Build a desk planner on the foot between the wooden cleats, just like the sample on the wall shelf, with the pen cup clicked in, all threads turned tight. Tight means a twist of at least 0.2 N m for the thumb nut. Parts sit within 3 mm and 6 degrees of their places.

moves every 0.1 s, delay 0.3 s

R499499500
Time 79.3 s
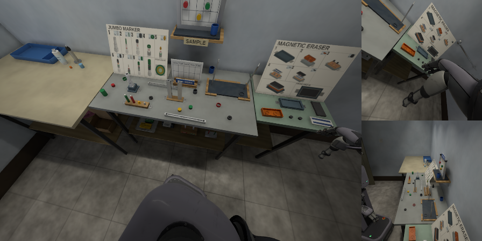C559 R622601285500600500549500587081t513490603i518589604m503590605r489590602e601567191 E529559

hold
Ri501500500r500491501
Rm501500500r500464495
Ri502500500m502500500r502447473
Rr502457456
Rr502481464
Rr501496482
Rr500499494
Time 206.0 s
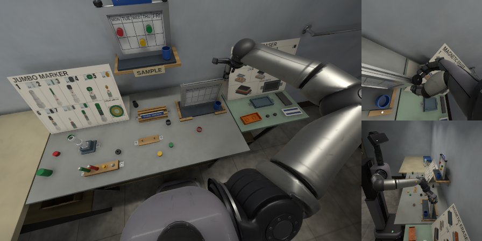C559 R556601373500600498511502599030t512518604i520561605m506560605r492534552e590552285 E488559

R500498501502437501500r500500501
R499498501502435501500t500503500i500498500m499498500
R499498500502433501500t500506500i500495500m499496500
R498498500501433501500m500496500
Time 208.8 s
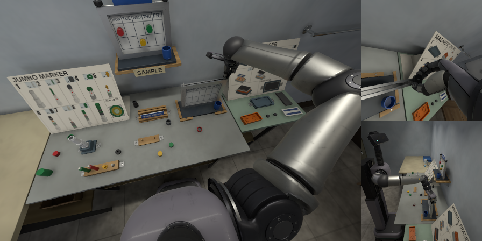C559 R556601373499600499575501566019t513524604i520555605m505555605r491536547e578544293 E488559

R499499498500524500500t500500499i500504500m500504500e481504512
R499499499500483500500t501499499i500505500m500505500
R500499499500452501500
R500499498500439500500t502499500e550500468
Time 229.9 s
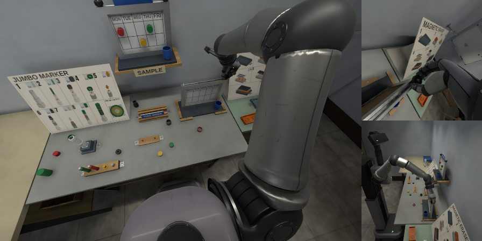C559 R557601373500600500595500532020t512522604i520554605m506555605r492536547e539525296 E488559

R499499498500452500500t501498499i500505500m500505500e522472476
R499498498500439500500i500502500
R498499498500434500500i500501500
R497500498500432500500e557487473
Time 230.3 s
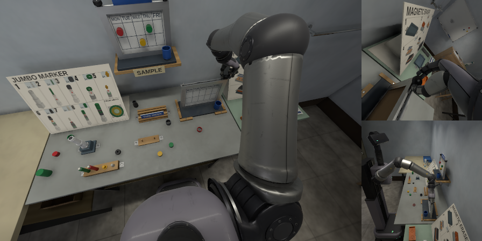C559 R557601373500600500596500529028t513519604i520559605m506559605r492536547e538525296 E488559

R497500498500432500500
R497499499500432501500t500500501r500499501
R498499499500434501500t500499501i500501500r500499504
R499499500501436500500r500499504e589563486
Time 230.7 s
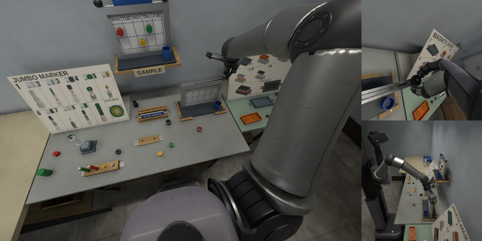C559 R557601373500600499558500582030t512518604i520560605m506561605r492536547e549520290 E488559

R500498500502438500500r500499505
R502498500502439501500r500499504
R503498499501438501500r500499504
R503498499501436501500t500501500i500499500m500499500
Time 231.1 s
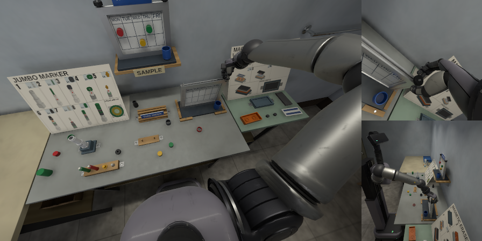C559 R555602373501600499477502597031t512517604i520561605m506561605r492535551e582536283 E488559

R501498499501434501500t500505500i500495500m500495500
R499499500501433501500
R497499500501445502500t500505500i500499500m500495500
R497499498501465502500t500504500m500501500
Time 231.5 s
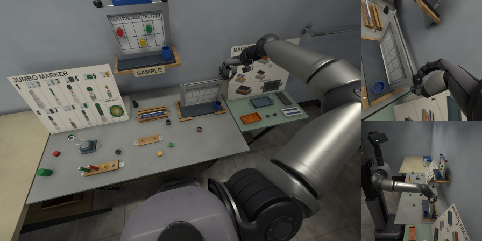C559 R556601373501600499425502566030t512518604i520560605m506561605r492534555e587548286 E488559

Rt500504500i500501500
Rt500505499i500496499m500497499
Rt501511497i499493499m499492498r500500498
Rt501508497i499494499m500493498
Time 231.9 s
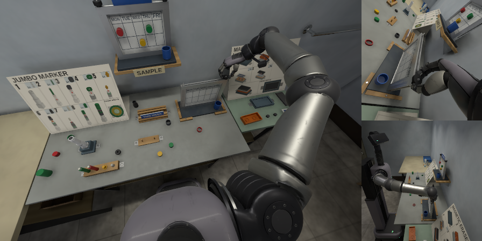C559 R556601373499600500401499514023t512523605i520559605m506558605r492534555e576555299 E488559

R499499500500505499500t502511497m500494498r500500497
R500499500500524499500t502513496i500495499m500494498
R500499499500544499500t502515496r500500498e536489465
R500499498500559500500t501516495i499493498m499492497r500500498
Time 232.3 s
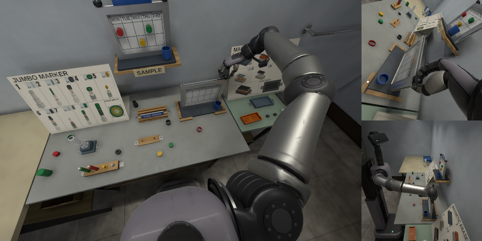C559 R556601373500600500401500514020t512523604i520556605m506556605r492534553e576555299 E488559

R499499498501564501500t501516495i498491498r500500498
R498499499502565501500t501517494i498490497m500490496r500500498
R497499500502563501500t502519493i498488497m500489496r500500498
R497499500501561501500r500501498e468439490
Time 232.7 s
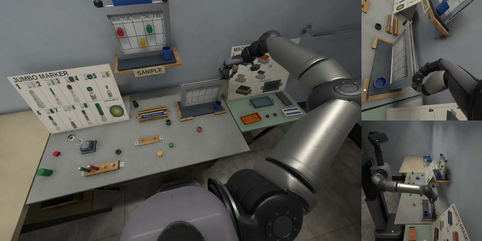C559 R556601373502600499424502565019t513525604i520557605m505556605r492534551e587550288 E488559

R498498499501561501500t502520493i499490497
R500498499501563501500
R501498499501565500500
R501498499501567500500t504521493r500501499
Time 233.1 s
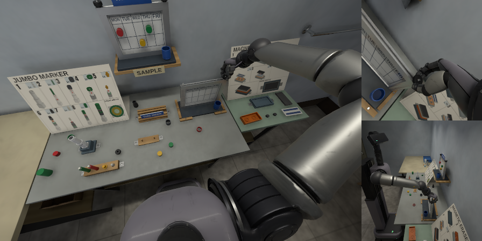C559 R555601373500600499485501599019t511524604i520555605m505555605r492534548e579533284 E488559

R501498500501568499500e417490522
R500498500501568499500
R500498500501568499500t503519494i498492498m499491497r499501499
R500498499501568499500t501509498i499497499m500497499r500501500e460529530
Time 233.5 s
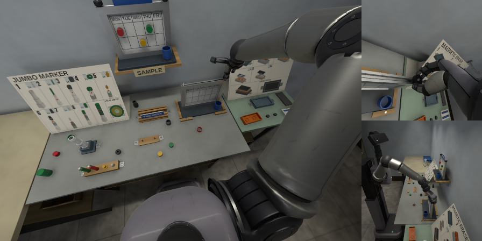C559 R556601373499600499548501588019t512524604i520555605m505555605r492535548e557520287 E488559

R499499499500567500500t500501500i500501500m500501500r500499500
R499499499500546500500t501500499i501503500m500503500
R498500499500516500500t502499499i501505500m500504500r500499500
R498500499500492500500t502498499i500505500m500505500
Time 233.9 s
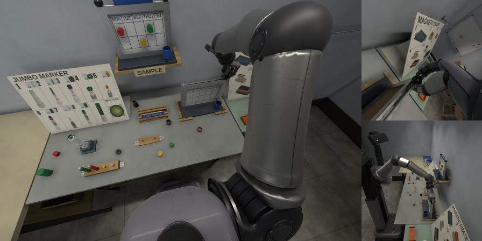C559 R557601373500600500598500519021t510521605i520554605m505554605r492536547e536527298 E488559

R498500498500479500500t502497500i500504500m500504500r500500503
R499499498500475500500t502497500r500499505
R499499498499473500500t501501500i499499500m500499500r500499508
R499499499500473500500t501505500i499496500m500495500e514485487
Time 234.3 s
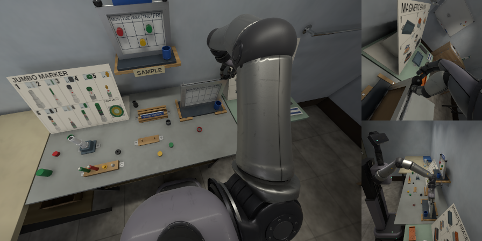C559 R556601373500600500599500512029t511519604i521560605m505560605r492535548e534528299 E488559

R498499499500473500500
R498499499500479500500i500496500m500495500
Rt500498500i500496500m500495500
Ri500496500m500500501
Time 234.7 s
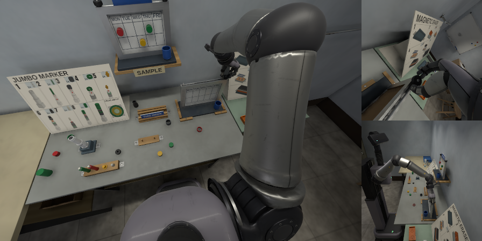C559 R556601373500600500591500542024t513520604i520557605m505557605r492534555e538523295 E488559

Rt500502500i500501500m500499500
Rt500512498i499497499m500496498r500500498
Rt501517496i499494498m500493497
Rt501514496r500500497
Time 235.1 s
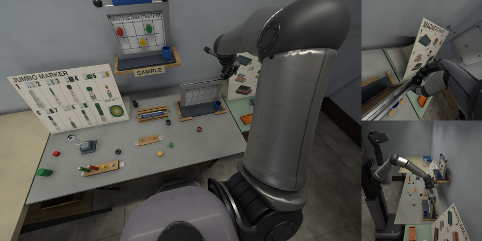C559 R556601373500600500586500551023t513519604i520555605m505555606r492534556e539522293 E488559

Rt502515496i499492498m499491497
R499499499t502521493i499489497m499488495r500500498
Rt503522492i499488496r500500498
R499499499500512500500t503524491i499488496m500487494r500500498
R499499499500528500500i498488496r500500498
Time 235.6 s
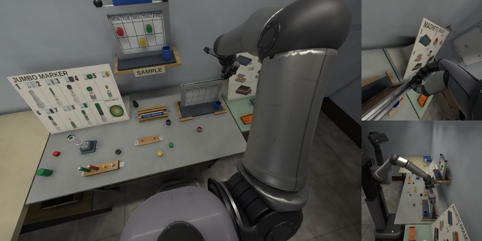C559 R556601373500600500586500551019t513523604i520555605m505554605r492534552e539522294 E488559

R499499499500542500500t503525491r500500498
R499499500500548500500t504525491i498488496r500501498
R499499499500539500500t507528489i498487495m498485493r500501498
R499499499500524500500t509530488m498484493
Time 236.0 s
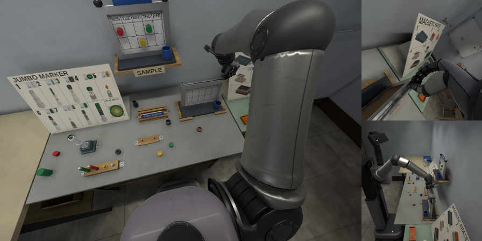C559 R556601373500600500596500529018t510523604i520554605m506554605r492534550e536525297 E488559

Rt511530488r500501499
Ri497487495m500485493
R499499499t511529487r500501499
R499499499
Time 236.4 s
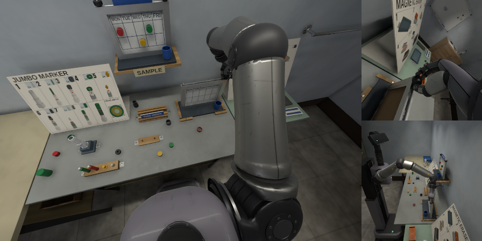C559 R556601373500600500600500495017t508524604i521553604m504553605r492535548e532532302 E488559

Rt507520493i497491497m500490496
Rt502505499i499498499m500498499
Rt500499500i500501500m499501500r500500501
Rt500498500i501502500m499502500
Rt500497500i500503500m500503500
Rt501495500i500505500m500505500r500499501
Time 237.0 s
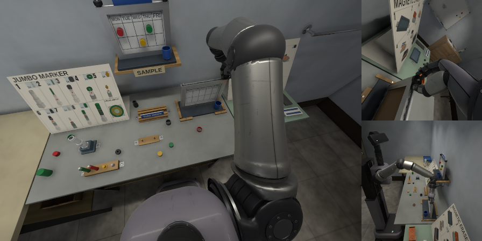C559 R556601373500600500600500494018t509523604i521553605m505553605r492536547e532532302 E488559

Rt503496500i499506500m501505499r500499504
Ri499504500r500498505
Rt503500500m501502500r500499505
Rr500499504
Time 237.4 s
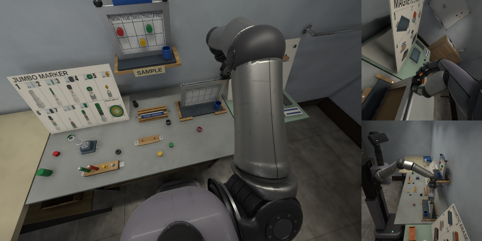C559 R556601373500600500600500494027t509518604i521558605m504558605r492536548e532532302 E488559

R499499499500495500500i500500501e505495497
R499499499500480500500e508484489
R500499499500465500500r500500501
R500498498501454500500
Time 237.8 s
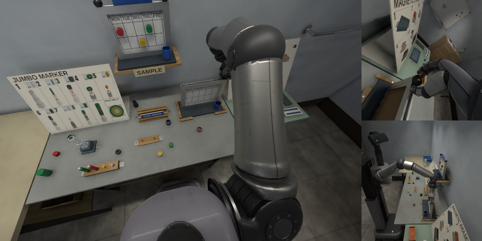C559 R556601373500600500600500494031t512517604i520561605m505561605r492534554e532532302 E488559

R499498498501454500500
R498498498501468500500
hold
R498499499500494500500
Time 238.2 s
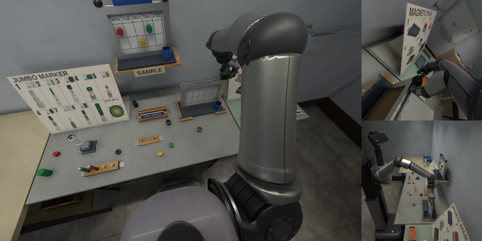C559 R557601373500600500597500525031t512517604i520561606m506561605r492534555e536526297 E488559

Rt500504501i500493500m500495500
hold
Rt500504500i500493499m500495500
R499499499t500506500i500493500m500495500
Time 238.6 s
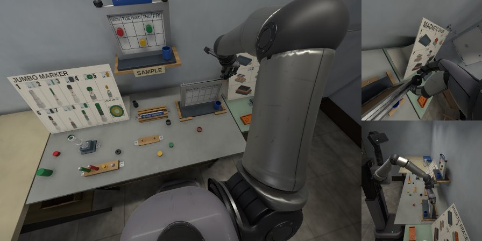C559 R556601373500600500586500552031t512518604i520561606m506561605r492534556e539521293 E488559

Rt500501500i499498500m500495500
Rt500503499i499497499m500499499
Rt501515496i498492497m499494497r500500499
Rt502524491i498487495m499490495r500500497
R499499499500505500500t502522492i498488496
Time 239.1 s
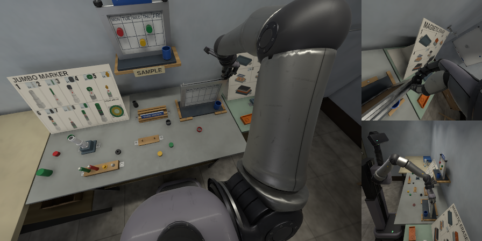C559 R556601373500600500586500552021t512521605i520554606m506555605r492534555e539521293 E488559

R500499499500520500500t502522493i498487496e493510509
R500499499500536500500t502521493r500500498
R500499499500546500500r500500498
R499499498500546500500r500500498
R499499497500532500500t507524491m500489496r500500498
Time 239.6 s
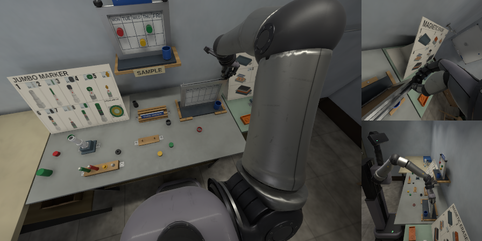C559 R556601373500600500589500546018t512523604i520554606m505554605r492534553e538522294 E488559

Rt509527490i497487495m500487495r500500498
Rt511530488i497486494m499485494r500500498
Rt511530487r500501498
Rt512530487
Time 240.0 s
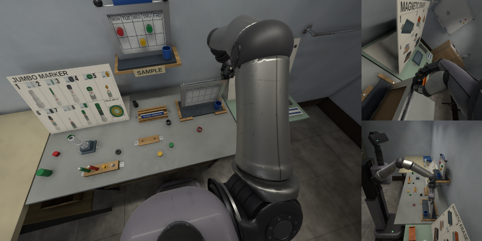C559 R556601373500600500600500499017t507524604i521552605m505554605r492534550e533531301 E488559

Rt511527489i497487495m499487494
Rt503513497i498493498m500494498
Rt498500500i500499500m501500500r500499501
Rt498498500i500501500m501502500
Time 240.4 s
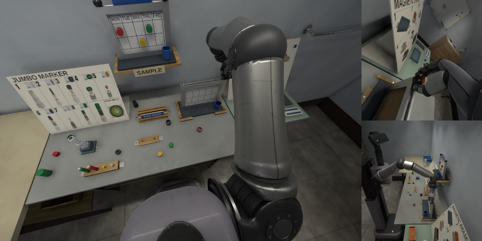C559 R556601373500600500600500494017t510524604i521552605m505554605r492535548e533532302 E488559

R499499498t499498500i500502500m500503500
Rt499497500i500503500m500504500
Rt501495500i500507500m500506500r500500502
Rt503496500i499508499m500504500r500500504
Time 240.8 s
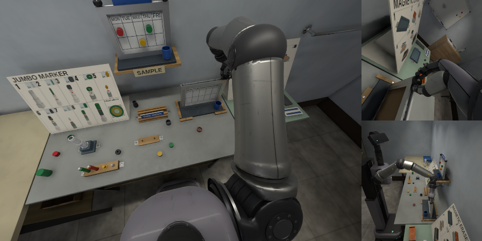C559 R556601373500600500600500494022t508521604i521554606m505556605r492534549e533532302 E488559

Rt504498500i499505500r500500505
Rt503500500i499501500r500500504
Rr500500503
R499498499500488500500t501501500
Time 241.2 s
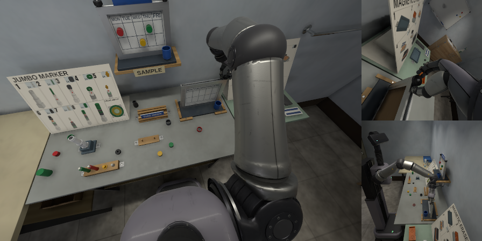C559 R556601373500600500600500494032t510517604i521562605m505561605r492534552e533532302 E488559

R499498499500472499500e509480486
R499498499500458499500
R499498498500451500500
R499498498500460500500
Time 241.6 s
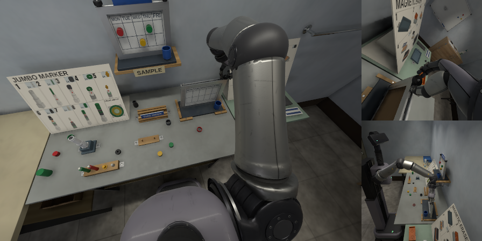C559 R556601373500600500600500506031t512517604i520561605m505561605r492534555e533529300 E488559

hold
R498499499500490500500
Rt501502500i500498500m500498500
Rt501505500i500494500m500495500
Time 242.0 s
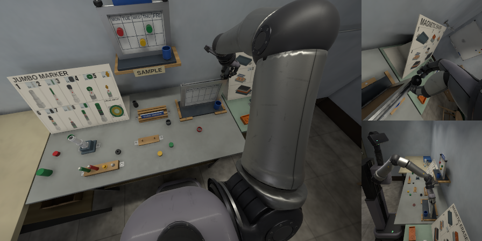C559 R556601373500600500588500547031t512518604i520561605m505561605r492534555e538523295 E488559

hold
Rt500505500i500494500m500495500
Rt500499500i500494500m500495500
Rt500499500i499499500m500495500
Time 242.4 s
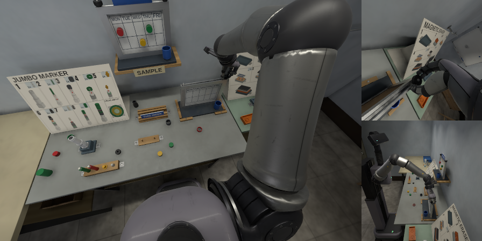C559 R556601373500600500586500552023t513521605i520556606m505557605r492534555e539521293 E488559

Rt500503499i499497499m500499499
Rt501517495i498492497m500495497r500500499
Rt502527490i498486495m500490495r500500497
Rt503531487i498484494m499487494
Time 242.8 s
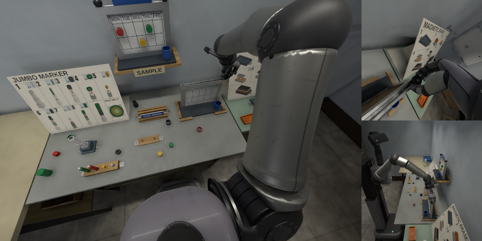C559 R556601373500600500586500552021t513520605i520555606m505554606r492534555e539521293 E488559

hold
R500498499501512500500t504528488r500500498
R500498499500528500500t503520493i497488496m501491496r500500498
R500499499500542500500r500500498
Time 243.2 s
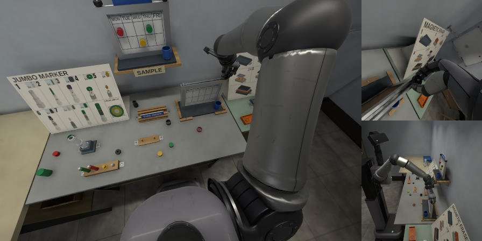C559 R556601373500600500586500552017t512524604i521554605m504553605r492534552e539522293 E488559

R499499499500549500500t505523492i497488496m500490496r500500498e485531525
R499499498500540500500t508527490i497487495m499488495r500500498
R499499498500524500500t511530488i497486495m499486494r500501498
Rt513529488
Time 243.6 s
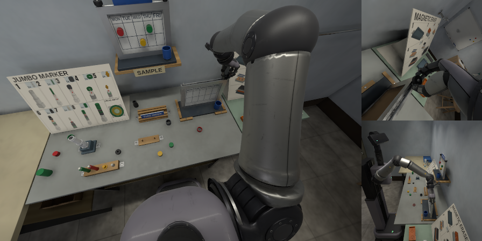C559 R557601373500600500599500515018t507523604i520553605m505554605r492534550e534528299 E488559

Rt514529488r500501499
Ri497485494r500501499
hold
Rt510520494i498490497m500491497
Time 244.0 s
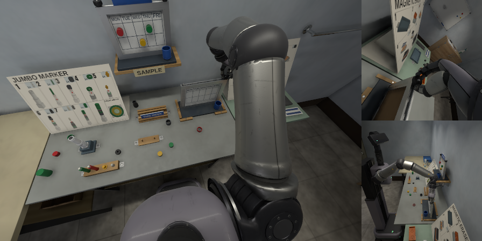C559 R556601373500600500600500495016t506525603i520553605m505554605r492535548e533532302 E488559

Rt503505499i500498499m500498499
Rt500499500i500501500m500501500r500499501
Rt500498500i500503500m500502500
Rt500497500i500504500m500503500
Rt501495500i500506500m500505500
Rt505495500i500506500r500500504
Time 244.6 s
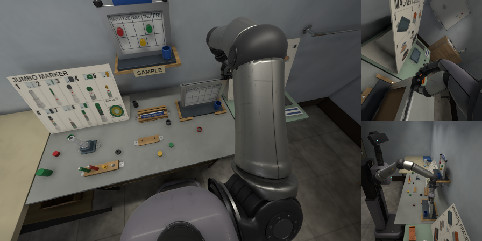C559 R556601373500600500600500495020t505522604i520554605m505555605r492535548e533532302 E488559

Rt506497501i500504500m500503500r500499505
Rt505499501r500499505
Rt503500501m500501500r500500503
R499498499500495500500r500500502
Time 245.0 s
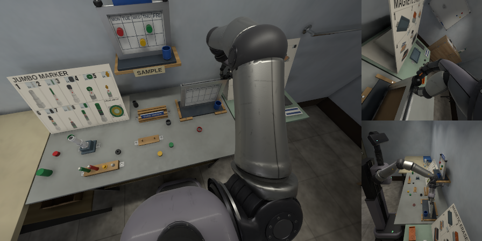C559 R556601373500600500600500494030t508518604i520561605m505560605r492534550e533532302 E488559

R499498499500480500500
R499498499500465500500t501500500r500500501
R499498498501454500500
R499498498501455500500e520473477
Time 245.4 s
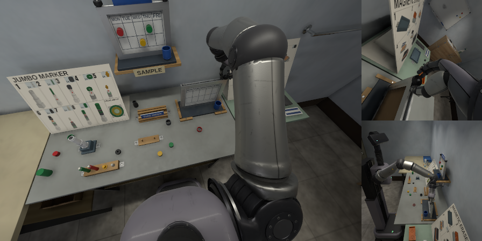C559 R556601373500600500600500497032t512517605i520561605m505561605r492534555e533531301 E488559

R498499498501468500500
hold
R498499499500494500500
Rt500506500i500495500m500495500
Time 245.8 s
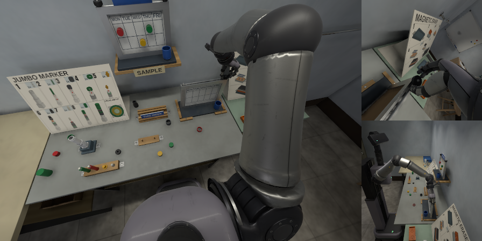C559 R557601373500600500590500543032t512517605i520561605m505561605r492534555e538522294 E488559

hold
Rt500506500i500495500m500495500
Rt500505500i500495500m500495500
Rt500500499i500495500m500495500
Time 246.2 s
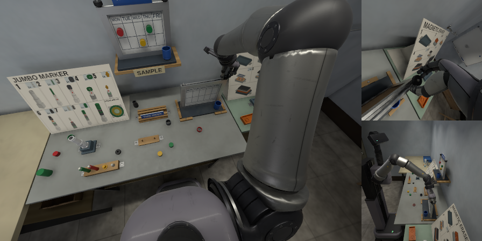C559 R556601373500600500586500552027t512520605i520559605m505559605r492534555e539521293 E488559

Rt500503499i499498500m500499500
Rt501516495i498494498m500494497r500500499
Rt503528490i498489496m499490495r500500497
R499499499500505500500t504532486i498486494m499487493
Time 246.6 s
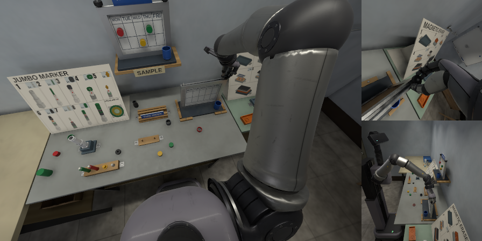C559 R556601373500600500586500551021t512521605i521555606m505555606r492534555e539521293 E488559

R500499499500520500500
R500499499500535500500t503530487i498485495m500486494r500500498
R500499499500546499500t504530487r500500498
R500499499500546500500t506530487r500500498
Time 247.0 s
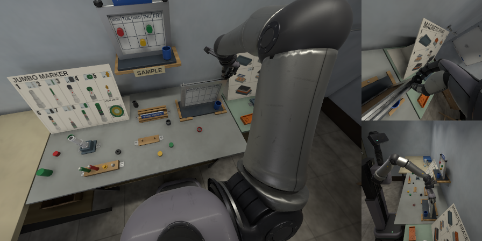C559 R556601373500600500587500549017t512524604i520554605m504554605r492534553e538522294 E488559

R499499498500532500500
R499499497500517500500t513530487i497489496m499485493r500500498
hold
Rt516530487m499484492r500501498
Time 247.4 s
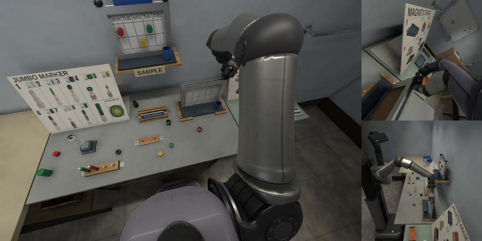C559 R557601373500600500600500504016t505525604i521551605m505555605r492534550e533531301 E488559

hold
hold
R500499497t515530487i497487495r500501499e512501501
Re524502502
